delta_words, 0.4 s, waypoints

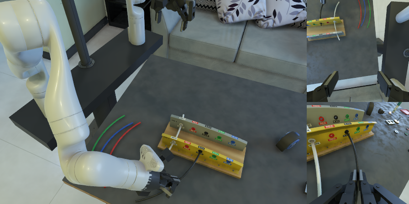R 54 683 268, 66 73 19, 51 -24 -83, 5. L 55 392 686, -7 100 -5, -85 -4 52, 85. Camera 741, 0 76 65, 100 1 0

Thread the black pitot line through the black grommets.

R right 27 up 3 away 27 ccw 6 close 5
